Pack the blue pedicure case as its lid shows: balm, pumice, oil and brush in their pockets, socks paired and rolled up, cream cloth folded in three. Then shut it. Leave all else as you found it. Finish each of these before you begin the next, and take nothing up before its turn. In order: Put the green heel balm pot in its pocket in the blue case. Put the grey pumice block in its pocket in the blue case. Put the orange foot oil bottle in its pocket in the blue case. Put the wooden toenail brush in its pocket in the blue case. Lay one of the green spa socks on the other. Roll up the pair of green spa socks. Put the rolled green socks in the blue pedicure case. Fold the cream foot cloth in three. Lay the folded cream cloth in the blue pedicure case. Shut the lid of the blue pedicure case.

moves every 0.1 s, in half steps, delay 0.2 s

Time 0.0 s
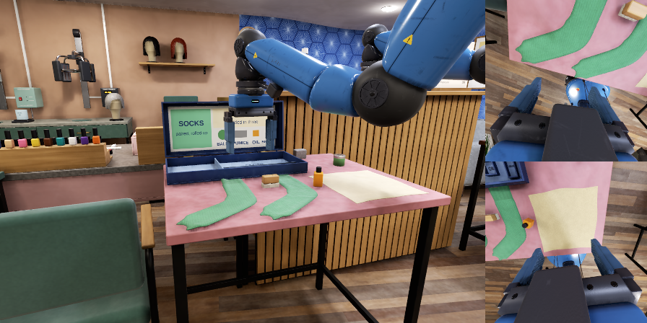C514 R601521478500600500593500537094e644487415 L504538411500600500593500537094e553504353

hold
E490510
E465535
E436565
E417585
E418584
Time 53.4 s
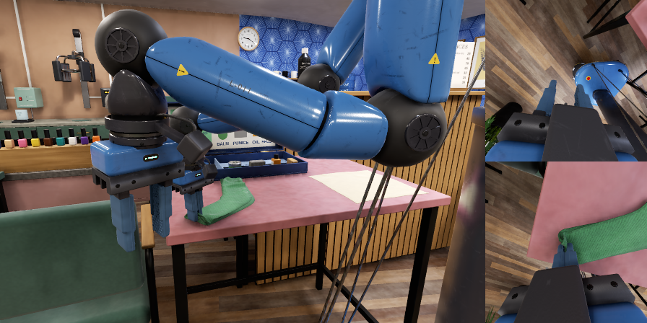C514 R470578403501600501566499575004e544500417 L467551330494600505567500574038e547514333

R531460534462500532500
R535472539460500533500
R538484542461500535500
R538500542461500535500
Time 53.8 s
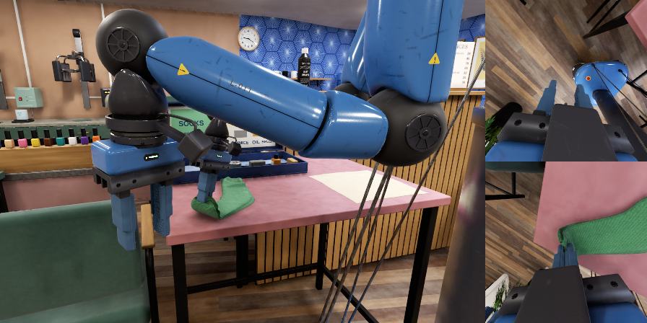C514 R475569409479594475562533571004e565510426 L467550330494600505567500574038e547514333

R538516539461500535500
R532528535463500534500
R525530526468500527500
R512518514482500515500
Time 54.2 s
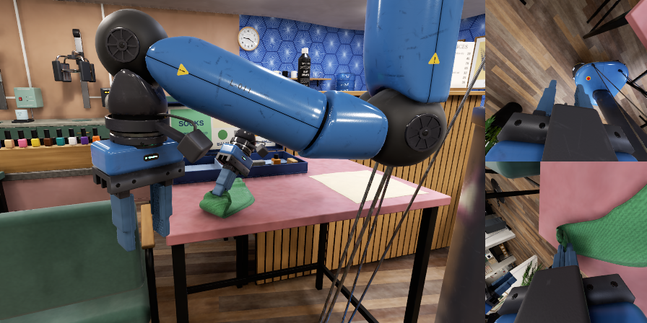C514 R484570418457575450549566557004e584514429 L467550330494600505567500574038e547514333

hold
hold
hold
hold
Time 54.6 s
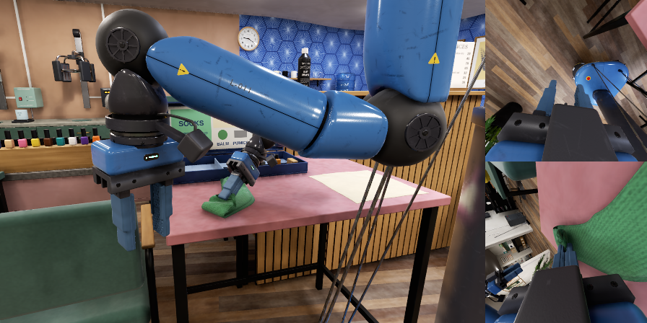C514 R486574421450564442542577548004e588514429 L467550330494600505567500574038e547514333

hold
R503498500
hold
hold
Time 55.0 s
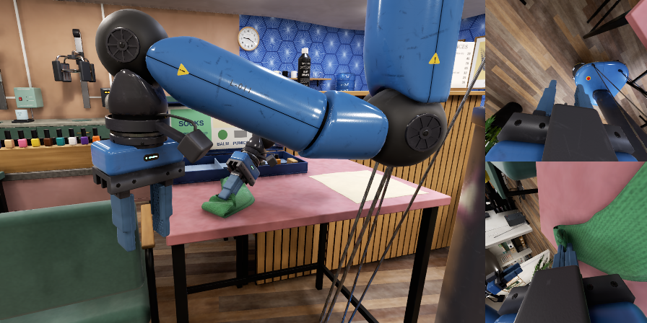C514 R486574421450564442542577548004e588514429 L467550330494600505567500574038e547514333

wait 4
R500500500500500500514
hold
hold
hold
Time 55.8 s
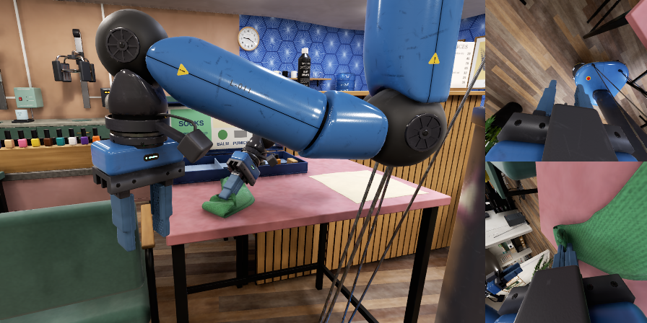C514 R486574421450564442542576549004e588514429 L467550330494600505567500574038e547514333

hold
hold
R511502509511500491500
R530506532528500477500
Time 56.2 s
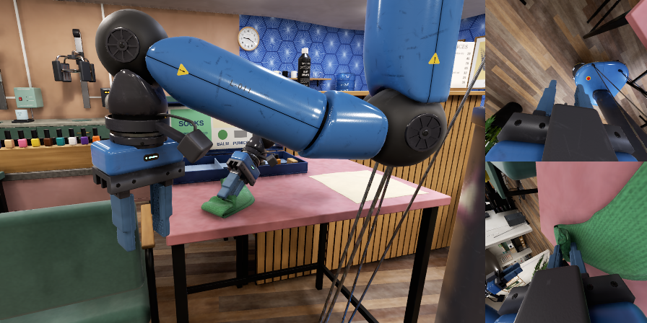C514 R486574421450564442542577548018e588514429 L467550330494600505567500574038e547514333

R536496540540500467500
R528476534545500460500
R513460518547500460500
R496450498546500461500
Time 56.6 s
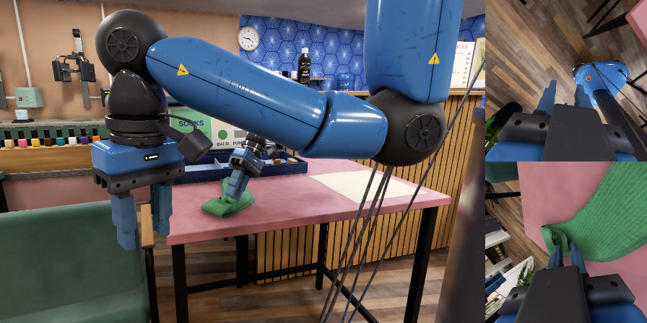C514 R492573427464583458555555563018e589514428 L467550330494600505567500574038e547514333

R475460474543500461500
R453486451540500464500
R443502435535500468500
R442506434535500470500
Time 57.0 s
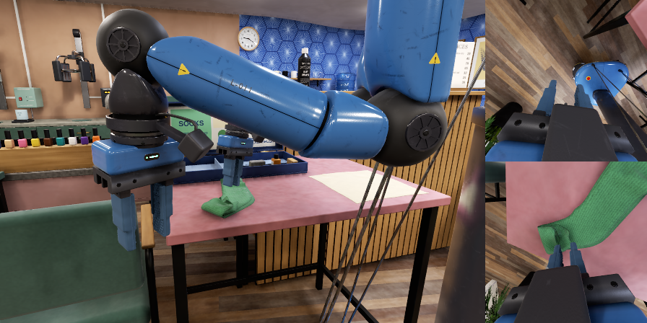C514 R489565424491599490565514575018e577513429 L467550330494600505567501574038e547514333

R455504446528500477500
R480500473514500488500
hold
R503498503
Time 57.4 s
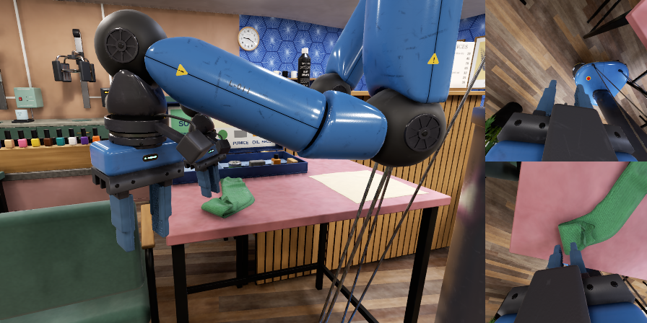C514 R478566412511599513565483574018e552504420 L467551330494600505567500574038e547514333

hold
R501506502498500501520
R503522503
R505532506
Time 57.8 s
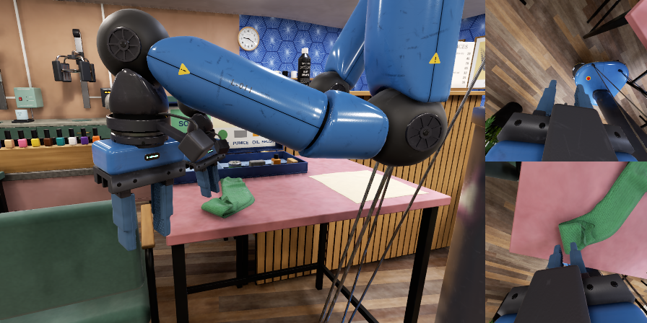C514 R478566412511599513565483574018e550504420 L467550330494600505567501574038e547514333

R506532508
R506530508498500501500
R504530505
R503530503
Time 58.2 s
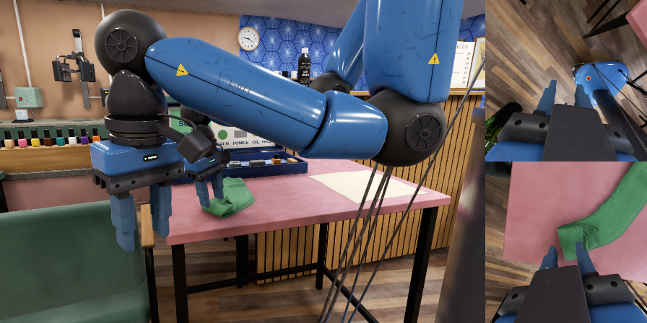C514 R479573413511599512565484574038e551504420 L467551330494600505567500574038e547514333

R500526500
R500520500
R500510500
hold
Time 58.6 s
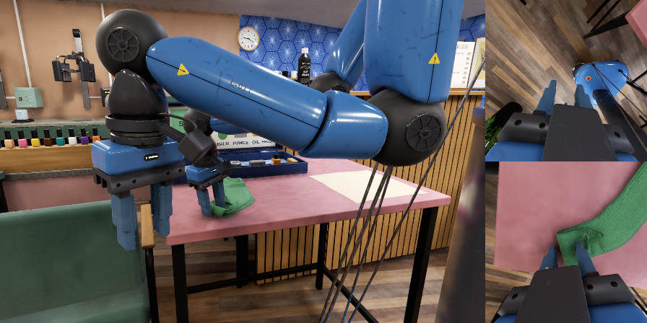C514 R480579414510599512565484574038e551504420 L467550330494600505567500574038e547514333

hold
hold
hold
hold
hold
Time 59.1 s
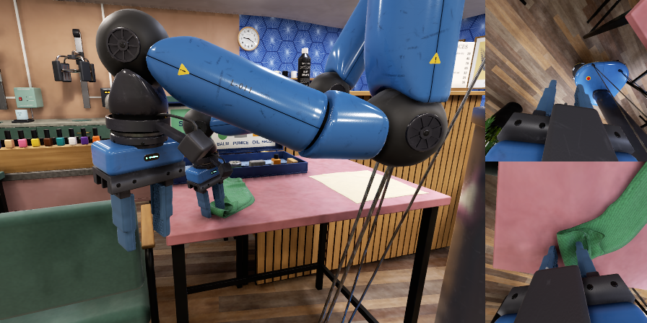C514 R480579414510599512565484574038e551504420 L467550330494600505567500574038e547514333

R505506503500500500462
R506508508
R508508509
R512510511499500498500
R513512512
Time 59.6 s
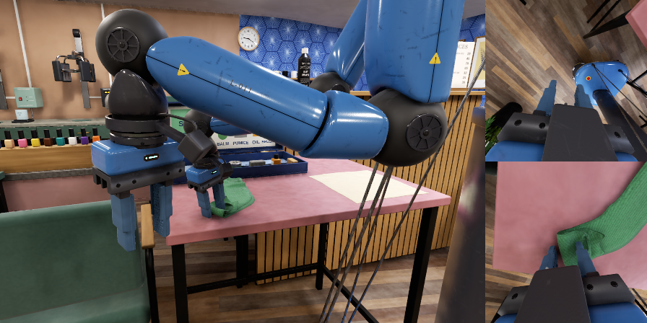C514 R480579414510599512565484574038e551504421 L467550330494600505567500574038e547514333

R509512508
hold
R504516502
hold
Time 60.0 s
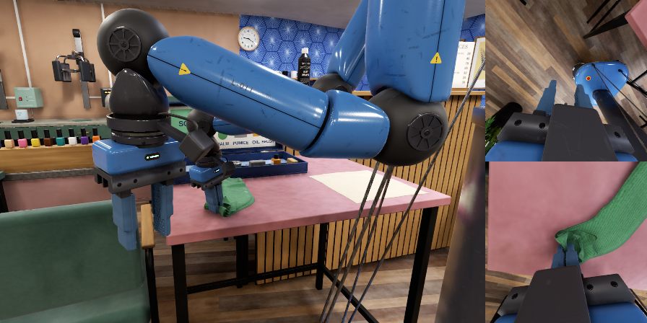C514 R482579416510599512565484574006e552505421 L467550330494600505567501574038e547514333

hold
hold
R508494506483500514500
R513470512466500528500
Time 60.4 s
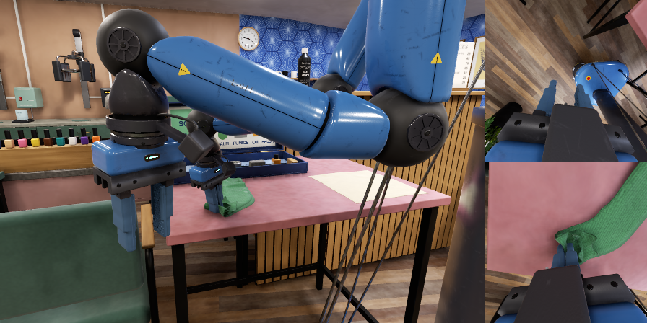C514 R481579416510599512565484574006e552505421 L467550330494600505567500574038e547514333

R521458522459500535500
R526456528457500536500
R533466533458500538500
R534478537458500538500
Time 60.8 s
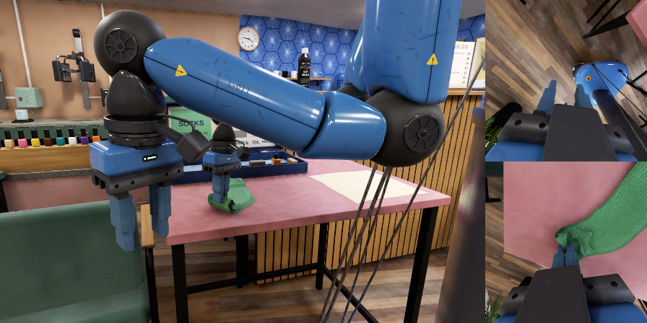C514 R484573419490599488565516574006e568511427 L467551330494600505567500574038e547514333

R534492537458500538500
R534506537459500535500
R531520537459500535500
R527528532461500535500
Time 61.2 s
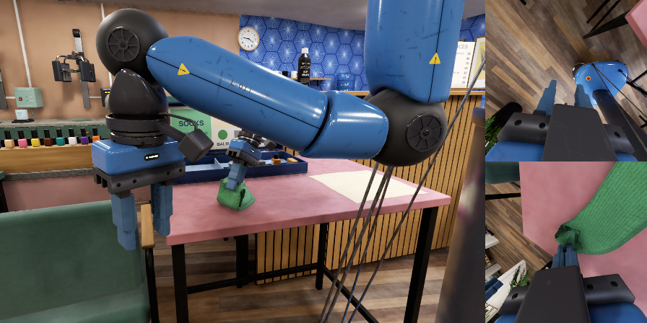C514 R492569427465584458555554563005e587514429 L467550330494600505567500574038e547514333

R517520520475502523500
hold
hold
R500500497
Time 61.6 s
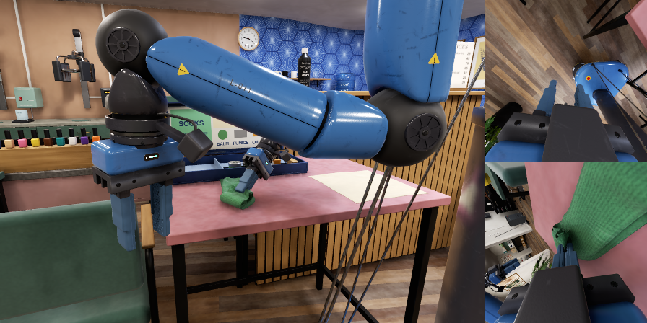C514 R497574433449563442542577547005e592514427 L467550330494600505567500574038e547514333

hold
R500500500
hold
R498500501
hold
